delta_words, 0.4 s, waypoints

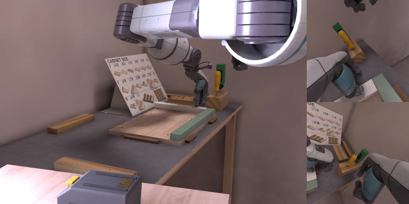R 406 194 1593, 0 100 0, -19 0 98, 5, tips 24 40 133, 26 77 136, 9 54 93. L 224 346 1589, -2 100 -4, -45 -5 -89, 46, tips 20 -26 153, 30 -91 154, 6 -92 155. Base. Camera 1259, 0 21 98, 100 0 0

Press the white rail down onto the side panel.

R left 2 down 2 away 4 tipaway 0 open 1t500499500i500501499m500500498 L left 20 up 20 away 10 tipaway 2 ccw 1 tipright 1 open 2t507502502i501500500m500500500 B500500500
